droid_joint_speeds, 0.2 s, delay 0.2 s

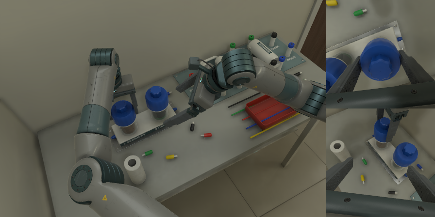R joints 62 -1 -51 104 -137 96 26, 622 180 246, 41 50 -77, 77 -64 -1, 128. L joints 75 33 -61 65 -111 102 17, 753 334 135, 0 0 -100, 16 99 0, 84. Torso joints 706. Base. Camera 167 351 893, 57 -16 -80, -39 -92 -9

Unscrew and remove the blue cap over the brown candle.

[0.00, 0.00, 0.00, 0.00, 0.00, 0.00, 0.00, 0.00, -0.07, -0.04, 0.19, 0.00, -0.14, 0.10, 2.06, 0.42, 0.000, 0.000, 0.000, 0.00]
